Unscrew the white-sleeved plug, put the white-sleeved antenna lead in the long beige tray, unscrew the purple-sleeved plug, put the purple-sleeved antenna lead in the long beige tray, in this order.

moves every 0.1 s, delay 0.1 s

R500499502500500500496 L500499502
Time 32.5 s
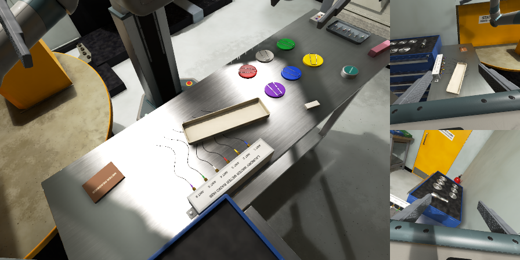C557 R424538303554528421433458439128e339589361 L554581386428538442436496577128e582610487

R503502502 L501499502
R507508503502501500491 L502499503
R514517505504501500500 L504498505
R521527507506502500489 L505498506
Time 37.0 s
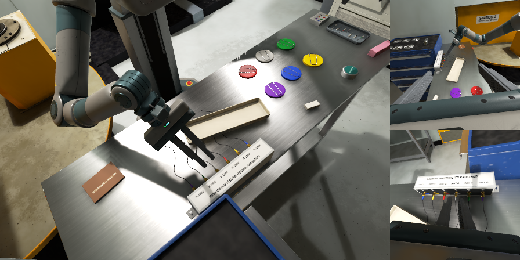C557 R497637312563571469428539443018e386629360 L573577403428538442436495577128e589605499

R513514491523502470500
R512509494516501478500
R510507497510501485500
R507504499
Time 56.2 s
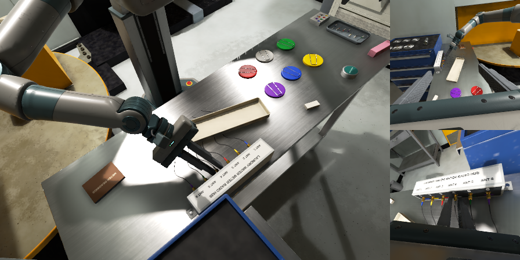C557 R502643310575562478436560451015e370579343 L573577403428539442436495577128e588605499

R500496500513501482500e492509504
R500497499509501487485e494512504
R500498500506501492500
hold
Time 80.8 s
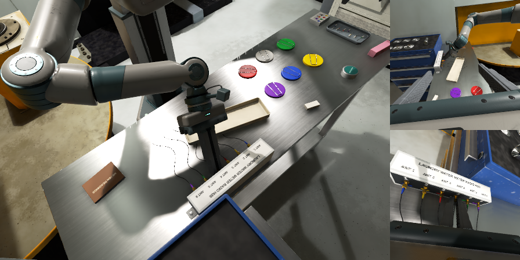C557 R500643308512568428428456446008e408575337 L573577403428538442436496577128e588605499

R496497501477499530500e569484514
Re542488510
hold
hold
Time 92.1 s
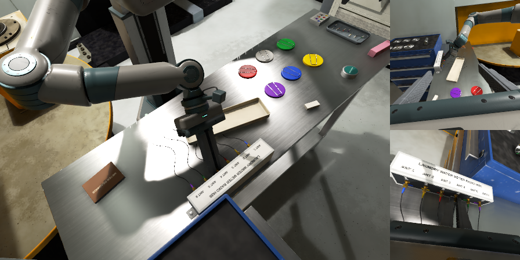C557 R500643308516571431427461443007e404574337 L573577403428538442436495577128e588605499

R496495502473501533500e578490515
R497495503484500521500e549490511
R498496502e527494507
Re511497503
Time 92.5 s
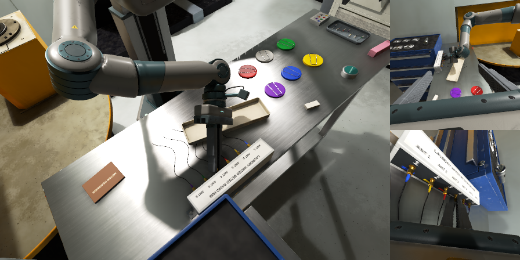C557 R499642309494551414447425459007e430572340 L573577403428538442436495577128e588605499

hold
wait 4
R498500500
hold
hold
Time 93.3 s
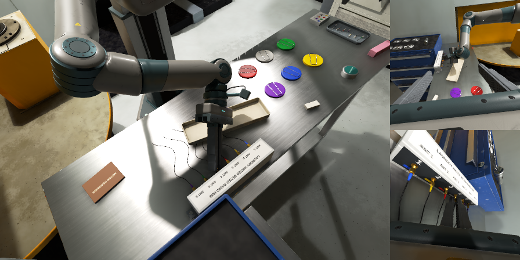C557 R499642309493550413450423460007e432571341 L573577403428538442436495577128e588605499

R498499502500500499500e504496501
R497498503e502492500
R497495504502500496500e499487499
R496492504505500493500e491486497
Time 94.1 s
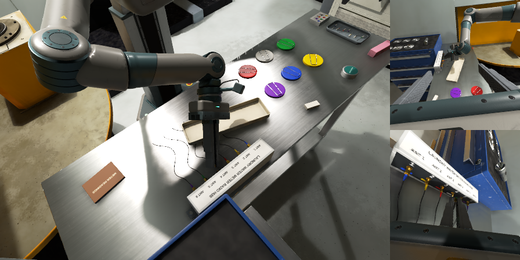C557 R498638310501559419439436453008e424564338 L573577403428538442436496577128e588605499

R502469500519500476500
R504464497520500475500
R507461493519500476500e449492497
R509458491518500478500e456493499
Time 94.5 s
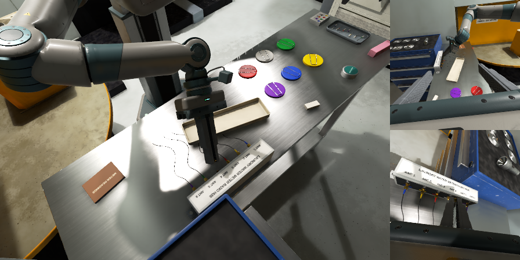C557 R499628310517572432426464443007e407560337 L573577403428538442436495577128e588606499

R511457489515500481500
R511456488513499484500
R508458492510498487500
R503459498508498489500
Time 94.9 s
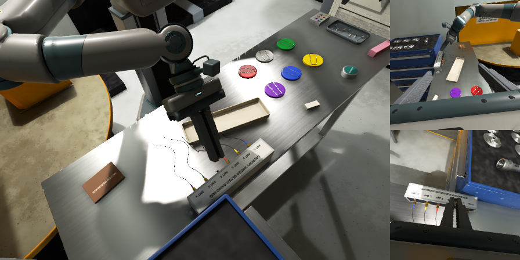C557 R502617306530576442422485440007e398558337 L573577403428538442436495577128e588606499

R496462507506497491500
R490464515504496492500
R484465523503495493500
R480467530501493495500e468491505
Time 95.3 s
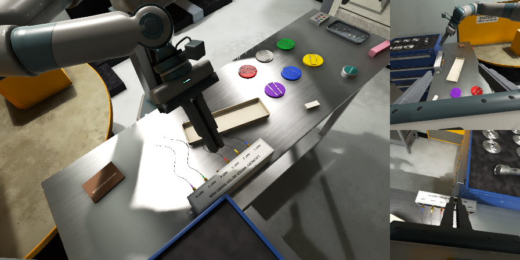C557 R501605309540576449423498436007e388554338 L573577403428538442436495577128e588606499

R482469537500492496500e471490505
R486472542499491497500e479489505
R497475545499491498500
R508478546499491498500
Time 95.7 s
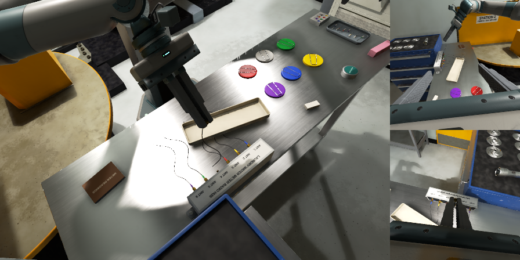C557 R496596321548574452429500429007e380551340 L573577403428538442436496577128e588605499

R522481545499491498500
R533484544499491499500
R544488545499492499500e548489495
R552492546499492498500e558487497
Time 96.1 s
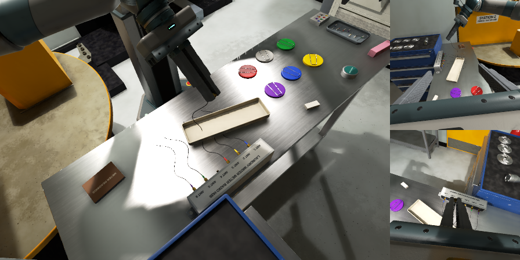C557 R505591334553572456436500423007e388548339 L573577403428539442436495577128e588605499

R557495547499493498500
R558496547498493498500
R555497544499493498500
R550497540499494498500e559496506
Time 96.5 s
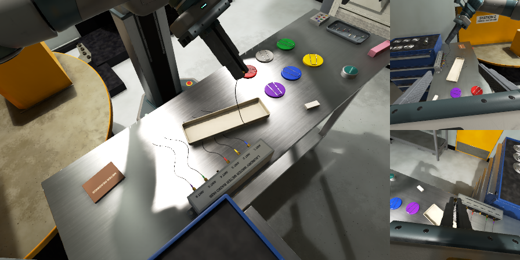C557 R521590346557571459441500419007e403545338 L573577403428539442436495577128e588605499

R542498534499495498500e548497506
R534498529499496499500
R526498522499497499500
R519498516
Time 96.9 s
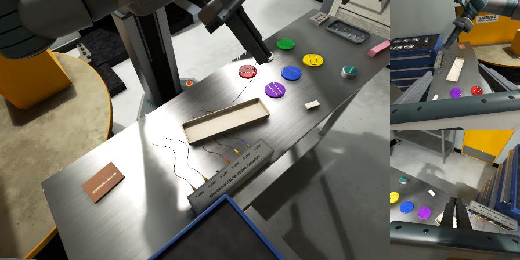C557 R534589356560570461445500416007e419544339 L573577403428538442436495577128e588605499

R512499510
R506499505500499499500
hold
hold
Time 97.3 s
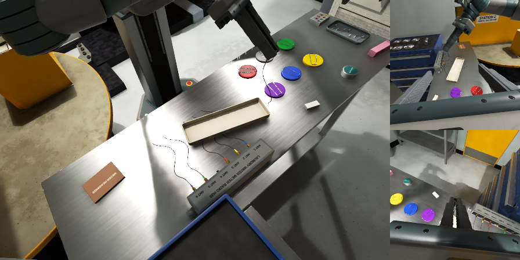C557 R539589359561570462447500415007e425544341 L573577403428538442436495577128e588605499

hold
hold
hold
hold
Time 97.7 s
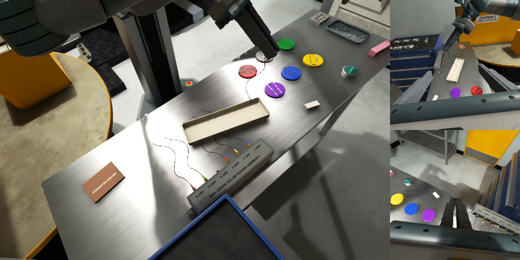C557 R539589359561569462447500415007e425544340 L573577403428538442436495577128e588605499

hold
hold
hold
hold
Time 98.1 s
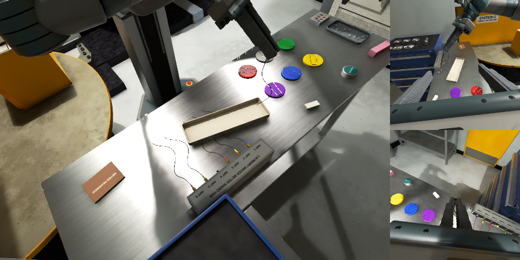C557 R539589359561569462447500415007e425544340 L573577403428538442436495577128e588605499

hold
hold
hold
hold
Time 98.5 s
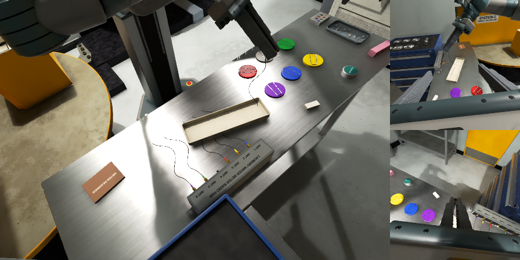C557 R539589359561569462447500415007e425544340 L573577403428538442436495577128e588605499

hold
hold
hold
hold
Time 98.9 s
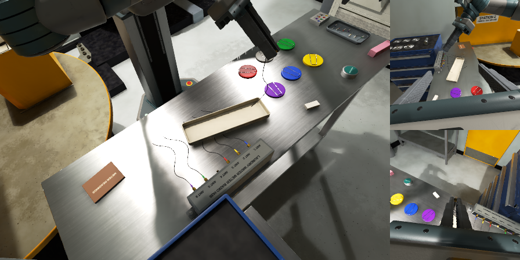C557 R539589359561569462447500415007e425544340 L573577403428538442436495577128e588605499

hold
hold
hold
hold
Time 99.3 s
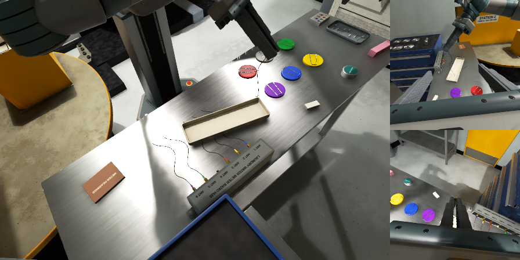C557 R539589359561569462447500415007e425544340 L573577403428538442436495577128e588605499

hold
hold
hold
hold
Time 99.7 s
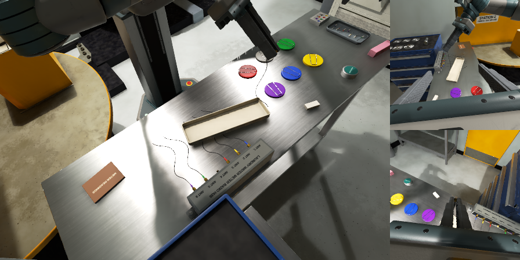C557 R539589359561569462447500415007e425544340 L573577403428538442436495577128e588605499

hold
hold
hold
hold
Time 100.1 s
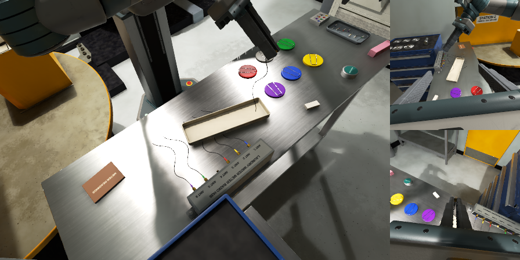C557 R539589359561569462447500415007e425544340 L573577403428538442436495577128e588605499

hold
hold
hold
hold
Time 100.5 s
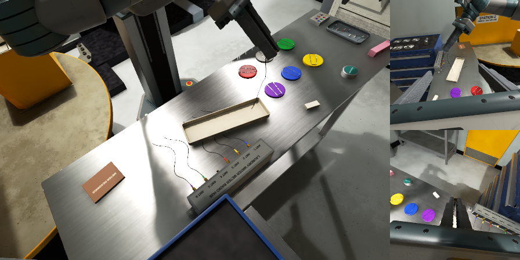C557 R539589359561569462447500415007e425544340 L573577403428538442436495577128e588605499

hold
hold
hold
hold
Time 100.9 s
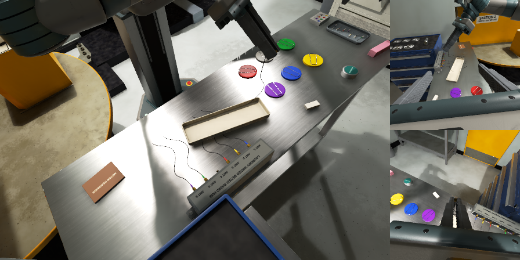C557 R539589359561569462447500415007e425544340 L573577403428538442436495577128e588605499

hold
hold
hold
hold
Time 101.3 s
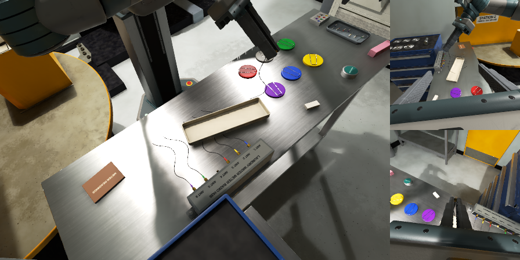C557 R539589359561569462447500415007e425544340 L573577403428538442436495577128e588605499

hold
hold
hold
hold
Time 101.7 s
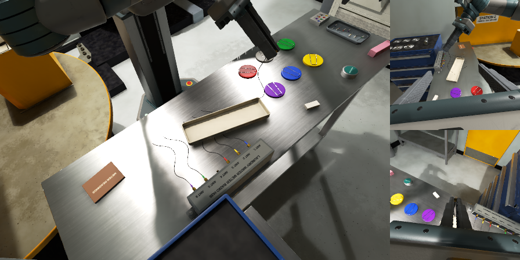C557 R539589359561569462447500415007e425544340 L573577403428538442436495577128e588605499

hold
hold
hold
hold
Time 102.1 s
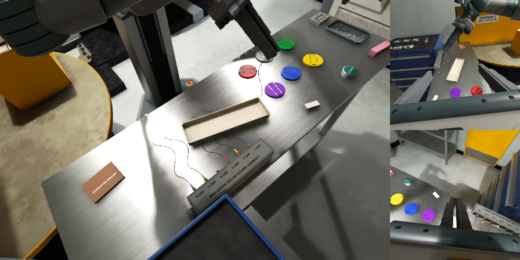C557 R539589359561569462447500415007e425544340 L573577403428538442436495577128e588605499

hold
hold
hold
hold
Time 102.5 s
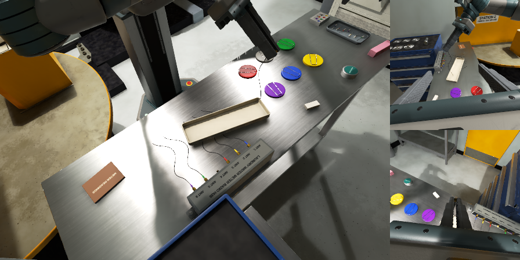C557 R539589359561569462447500415007e425544340 L573577403428538442436495577128e588605499

hold
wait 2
R498505499
R496512496
R493522493500501501500
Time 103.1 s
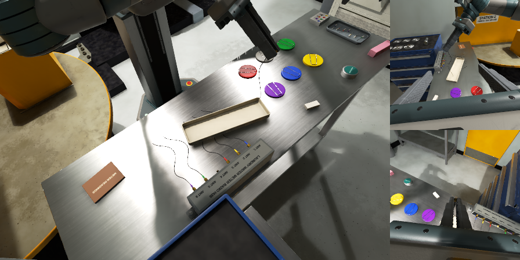C557 R539590359561569462447500415007e424545340 L573577403428538442436495577128e588605499

R489528490500502501500
R480531490501504502500e488517495
R471532492502506502500e484515495
R463531494503508503500
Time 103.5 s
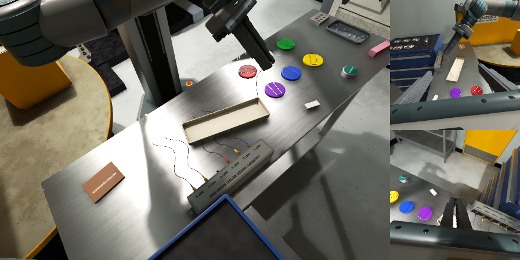C557 R536597356560570461445500416007e422549339 L573577403428538442436495577128e588605499

R458531494504510504500
R457532493504510505500
R458533490503510505500
R460534489503509504500
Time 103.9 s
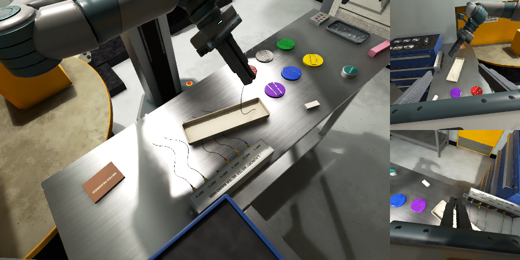C557 R523608354553574458437501422007e414554337 L573577403428538442436496577128e588605499

R462534488503508504500e475517496
R465534488503507503500e477516498
R468534489502507503500
R471533490502506503500
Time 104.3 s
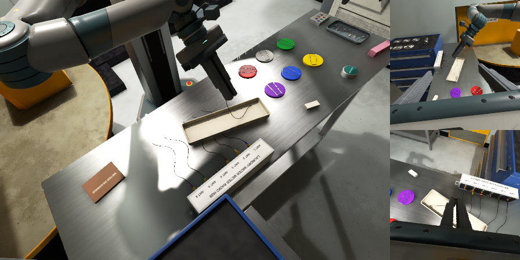C557 R512619350546577456431501428007e407560337 L573577403428538442436495577128e588606499

R473531491502506503500
R474530491502505502500
R475529491501505502500
R476529492501504502500
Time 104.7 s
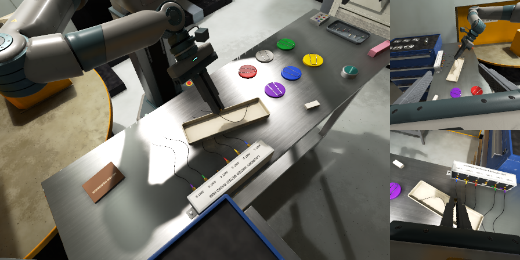C557 R503629347541579455426500432007e401565336 L573577403428538442436495577128e589606499

R477528492501504502500e483513500
R477527493501504501500e483512501
R477526492501503501500
R476524492
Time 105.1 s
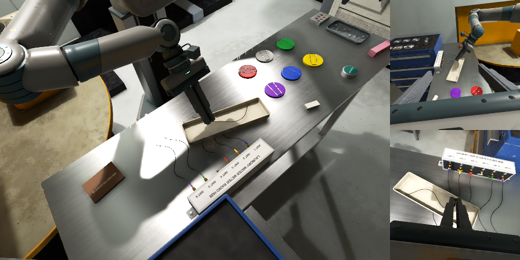C557 R497637345538580455424500435007e397568337 L573577403428538442436495577128e588606499

R476522492
R479517493
R483511495
R488506497
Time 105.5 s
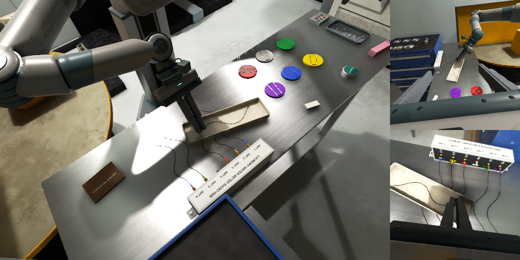C557 R490644342537581455423500436007e388572338 L573577403428538442436495577128e588605499

hold
hold
hold
hold
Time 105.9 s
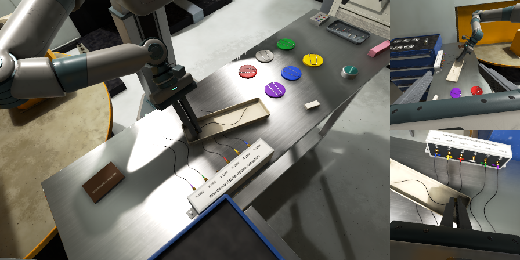C557 R487646341537581455423500436007e386573338 L573577403428538442436495577128e588605499

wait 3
R500499501
hold
hold
R500499501500501500510
R500499501500501500507
hold
hold
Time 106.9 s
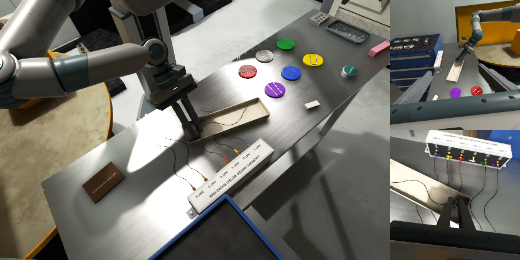C557 R488646342537581455422500437014e387573338 L573577403428538442436495577128e588605499

hold
hold
hold
R499493500
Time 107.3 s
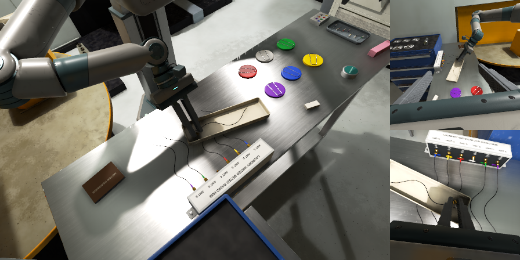C557 R488646342537581454422500437014e387573338 L573577403428538442436495577128e588605499

R499486500
R499477499e498486499
R499470496e495482499
R497467488499500499500e491481501
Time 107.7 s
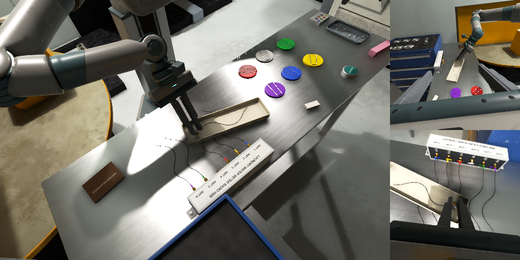C557 R487640341537581454422500437014e386570338 L573577403428538442436495577128e588605499

R495467478
R491473465498501499500
R489480453498501498503
R487488443498501498500
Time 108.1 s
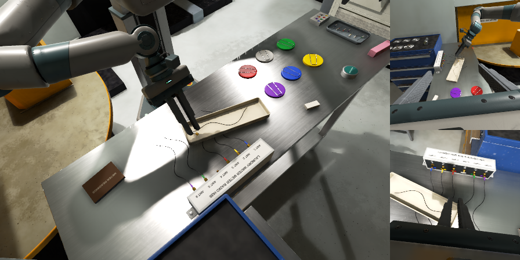C557 R485632332537580453422500437017e380565339 L573577403428538442436495577128e588605499

R486494437497501498500e470496506
R486497438497501498500
R487498445497501498500
R489498456497501498500
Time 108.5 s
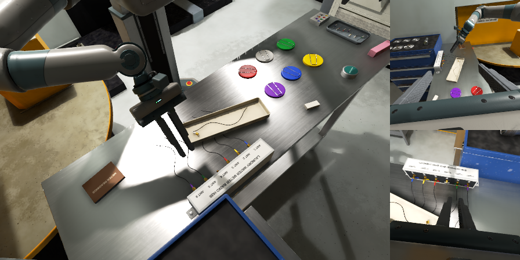C557 R482631315538578451422500438017e373564341 L573577403428539442436495577128e588605499

R491499467498501498500
R494499480
R497498490
hold
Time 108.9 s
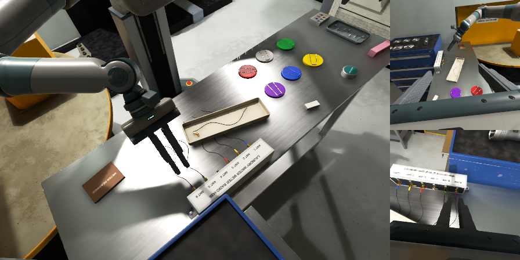C557 R479631305539577450421500439017e369565342 L573577403428539442436495577128e588605499

hold
hold
R500503497504500495500
R501507493509500488500
R502514488517500479500
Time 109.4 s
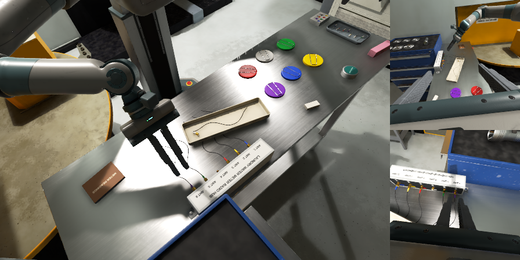C557 R479631304541577451421503439017e366565343 L573577403428538442436495577128e588605499

R504517486523500472500
R505517487524500470500e476511510
R507513489522500471500
R508511491519500474500
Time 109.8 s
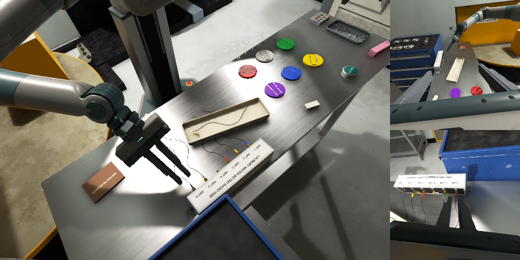C557 R480637301561572468426537443017e359569346 L573577403428539442436495577128e588605499

R509509492517501476500e496518503
R510508493516501478500e501528502
R511507494515501480500e501537504
R510506495512501484500
